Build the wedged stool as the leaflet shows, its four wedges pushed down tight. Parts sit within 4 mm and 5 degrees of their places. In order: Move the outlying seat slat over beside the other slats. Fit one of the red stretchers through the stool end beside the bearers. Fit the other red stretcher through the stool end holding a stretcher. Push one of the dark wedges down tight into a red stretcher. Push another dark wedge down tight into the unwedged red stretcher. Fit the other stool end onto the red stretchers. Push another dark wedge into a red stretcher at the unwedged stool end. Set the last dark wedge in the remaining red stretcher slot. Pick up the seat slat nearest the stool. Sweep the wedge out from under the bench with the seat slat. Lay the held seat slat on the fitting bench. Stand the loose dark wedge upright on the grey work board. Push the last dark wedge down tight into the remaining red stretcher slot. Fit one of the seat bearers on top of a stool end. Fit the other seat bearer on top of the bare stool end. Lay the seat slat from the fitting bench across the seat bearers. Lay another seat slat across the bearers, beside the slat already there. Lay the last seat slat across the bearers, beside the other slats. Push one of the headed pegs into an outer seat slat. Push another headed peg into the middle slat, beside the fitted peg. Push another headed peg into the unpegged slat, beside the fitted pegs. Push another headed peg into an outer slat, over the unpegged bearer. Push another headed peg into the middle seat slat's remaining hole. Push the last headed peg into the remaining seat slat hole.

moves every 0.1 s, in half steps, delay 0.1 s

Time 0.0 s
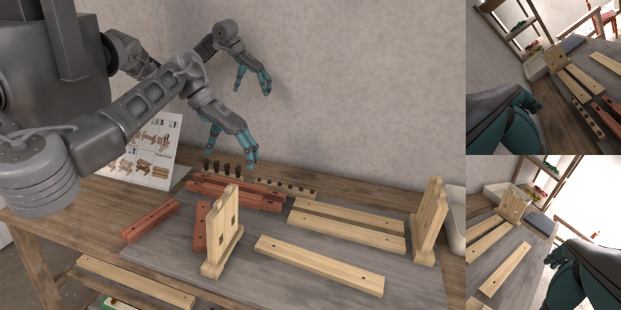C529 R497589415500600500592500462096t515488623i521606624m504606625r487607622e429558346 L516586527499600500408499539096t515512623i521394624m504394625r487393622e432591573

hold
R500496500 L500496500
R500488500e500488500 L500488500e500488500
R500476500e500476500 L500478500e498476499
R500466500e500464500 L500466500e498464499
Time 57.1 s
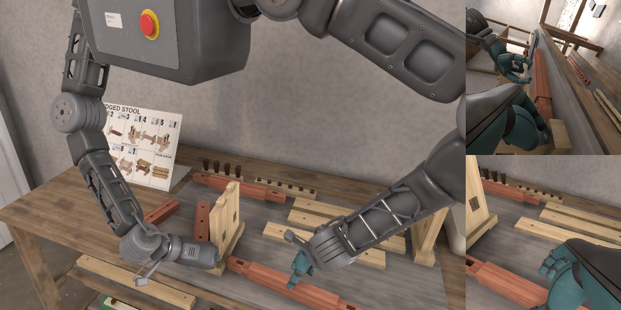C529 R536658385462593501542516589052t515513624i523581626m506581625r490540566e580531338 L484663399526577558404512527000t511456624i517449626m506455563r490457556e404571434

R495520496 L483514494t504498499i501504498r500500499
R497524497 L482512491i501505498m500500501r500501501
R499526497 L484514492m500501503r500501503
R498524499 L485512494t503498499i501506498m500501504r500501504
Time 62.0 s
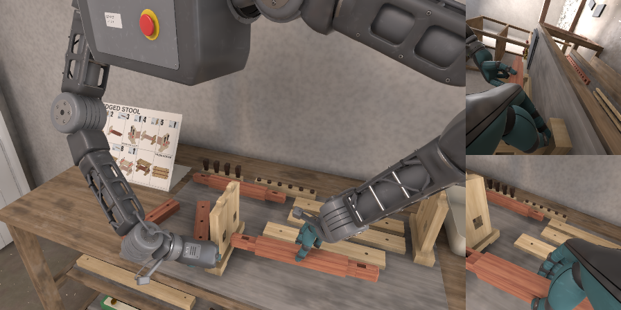C529 R539647395466594499531512594025t515526624i524566625m506567625r490542556e583524337 L485663400526577558404512526000t510459624i517453624m506455563r490457556e404571435

hold
hold
R496498500
R490496503
R487496506
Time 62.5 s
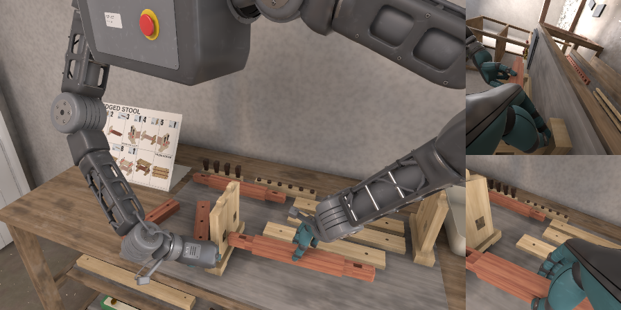C529 R538647396466594499531512594025t515526624i524566625m506567625r490542556e583524337 L485663400526577558404512526000t510459624i517453624m506455563r490457556e404571435

R490496505
R494496504
hold
R499500502
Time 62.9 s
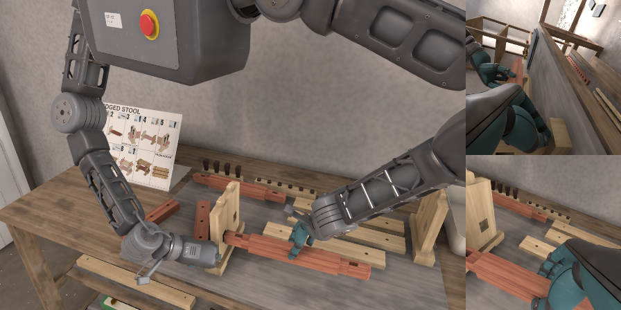C529 R536646396466594499532512594025t515526624i524566625m506567625r490542556e583524338 L485663400526577558404512526000t510459624i517453624m506455563r490457556e404571435

R499502502
R497504503
R497504503
R494502504
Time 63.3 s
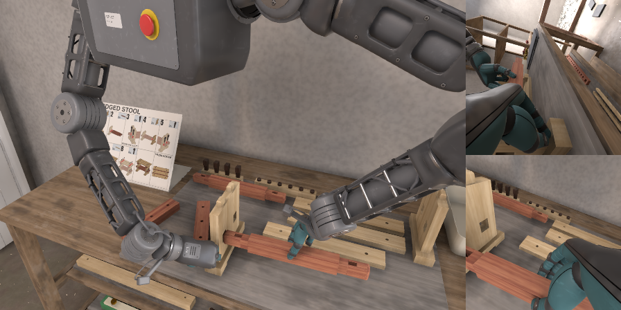C529 R536647397466594499532512594025t515526624i524566625m506567625r490542556e583526338 L485663400526577558404512526000t510459624i517453624m506455563r490457556e404571435

R495498502
R492496504
R495496502
hold
